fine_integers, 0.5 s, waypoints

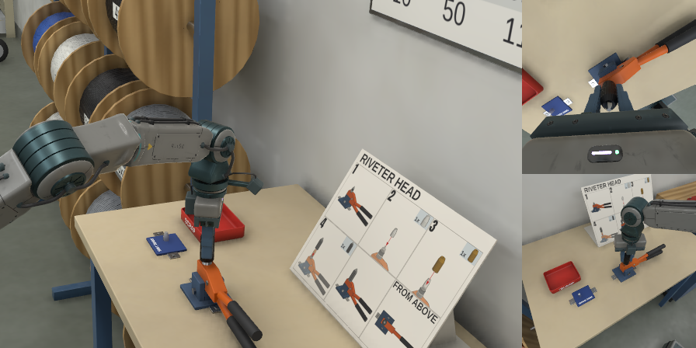R 698 -83 958, 0 0 -100, -70 -71 0, 26. Camera -161 -1103 1703, 64 66 -40, 73 -68 6
69810,-8279,95842,-29034,11969,27,2632

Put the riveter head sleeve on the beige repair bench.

69353,-7793,100912,-29228,11476,19,0
